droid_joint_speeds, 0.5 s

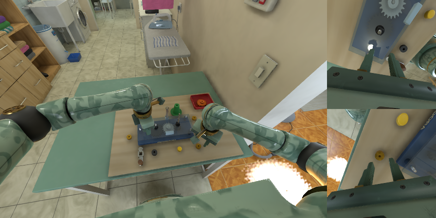R joints 27 48 -47 123 88 -120 -35, 337 -232 59, 1 0 -100, 74 67 1, 38. L joints 76 14 -90 94 104 -105 37, 420 12 112, 0 0 -100, -97 -23 0, 36. Torso joints 371. Base. Head -10 51. Camera 129 -14 602, 62 -11 -78, -18 -98 0

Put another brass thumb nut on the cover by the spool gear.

[-0.03, -0.01, -0.02, 0.02, -0.05, 0.02, -0.08, 0.66, -0.17, 0.42, 0.02, 0.03, -0.22, 0.23, 0.02, 0.67, 0.000, 0.000, 0.000, 0.000, 0.00, 0.00]
